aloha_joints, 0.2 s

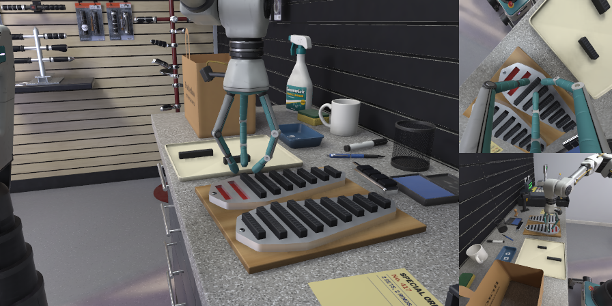R joints 131 38 -121 112 114 -73 39, 558 -155 57, -1 1 -100, 91 41 0, 29, tips 0 -21 199, 17 11 199, -18 11 199. Torso joints 288. Base. Camera 432 -833 323, 13 93 -33, 99 -14 -1
[2.280, 0.666, -2.118, 1.962, 1.986, -1.281, 0.673, 0.17, 0.000, -0.021, 0.199, 0.017, 0.011, 0.199, -0.018, 0.011, 0.199, 0.288, 0.000, 0.000, 0.000]

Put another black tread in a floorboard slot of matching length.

[2.251, 0.580, -2.040, 2.009, 1.987, -1.272, 0.460, 0.17, 0.000, -0.021, 0.199, 0.018, 0.011, 0.199, -0.018, 0.011, 0.199, 0.289, 0.000, 0.000, 0.000]
